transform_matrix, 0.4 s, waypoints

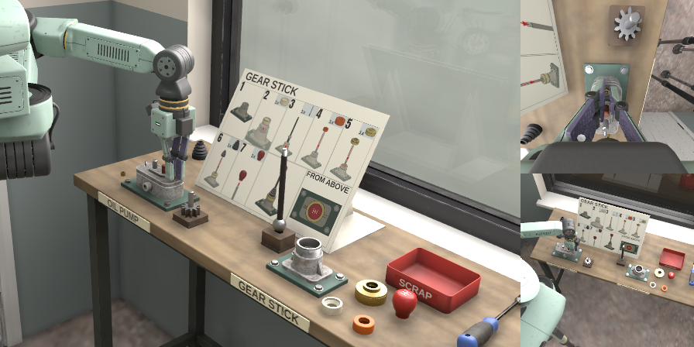R 572 50 74, 0 0 -100, -98 -19 0, 6. Base. Camera -100 -1219 700, 53 75 -40, 82 -56 5
matrix: 0.190 -0.982 -0.004 0.572 -0.982 -0.190 -0.001 0.050 0.000 0.004 -1.000 0.074; gripper: 0.006
base: 0.000 0.000 0.000

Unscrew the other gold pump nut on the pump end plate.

matrix: 0.017 -1.000 -0.004 0.573 -1.000 -0.017 0.001 0.051 -0.001 0.004 -1.000 0.076; gripper: 0.021
